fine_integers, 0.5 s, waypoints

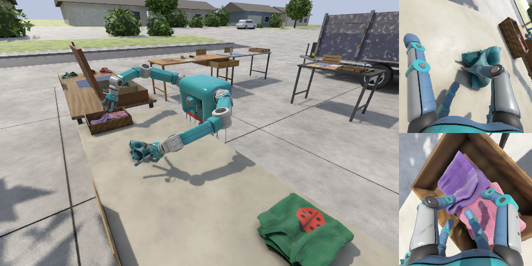R 688 -278 115, 42 0 -91, -91 1 -42, 25, tips 0 -32 123, 43 0 123, 0 7 123, -43 0 124. L 652 355 61, 41 -72 -56, 28 -48 83, 40, tips 0 27 124, 92 0 112, 0 -26 123, -90 0 114. Base. Camera 892 1174 640, -50 -72 -49, -82 58 -1
68803,-27810,11452,-19689,19903,-4307,2496,0,-3185,12303,4345,0,12346,0,652,12310,-4345,0,12356,65217,35471,6135,21013,5655,2933,3969,0,2677,12362,9201,0,11220,0,-2632,12317,-9002,0,11380,0,0,0

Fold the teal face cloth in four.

65502,-27508,13840,-19751,19963,-4228,2507,0,-3191,12371,4380,0,12362,0,624,12345,-4334,0,12351,65183,35453,6182,21013,5658,2941,3979,0,2686,12361,9589,0,10833,0,-2642,12312,-9433,0,10989,-22,0,0
